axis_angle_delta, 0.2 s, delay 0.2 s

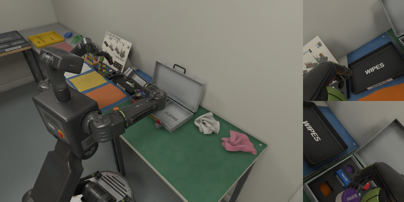R 543 26 125, -1 -2 -100, 99 17 -1, 29, tips 14 22 124, 24 66 125, 6 66 125, -10 43 56, -22 42 51. L 514 301 246, 0 0 -100, -100 0 0, 96, tips 15 12 123, 21 -106 124, 4 -106 125, -13 -107 122, -28 -104 102. Base. Camera -298 -767 937, 61 49 -62, 61 -79 -2

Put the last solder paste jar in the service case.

right position: 9.4 0.7 -0.2; rotation: 0.20 -0.61 0.77 0.7; gripper: 1.5; thumb: 0.1 1.3 -0.3; index: -0.1 -0.7 -0.2; middle: 0.0 -0.5 -0.2; ring: 0.0 0.0 0.0; little: 0.0 0.0 0.0
left position: 0.0 0.0 0.0; rotation: 0.95 -0.28 -0.11 0.1
base: 0.0 0.0 0.0
